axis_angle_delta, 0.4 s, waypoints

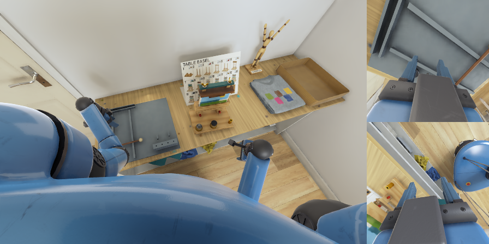R 360 -244 854, 25 -2 -97, -97 2 -25, 66. L 402 537 810, 13 -14 -98, -64 -77 2, 52. Base. Camera 94 14 1558, 47 10 -88, 21 -98 0

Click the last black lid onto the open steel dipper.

right position: 0.0 0.0 0.0
left position: -2.2 6.7 -1.2; rotation: -0.01 -0.59 -0.81 2.1
base: 0.0 0.0 0.0
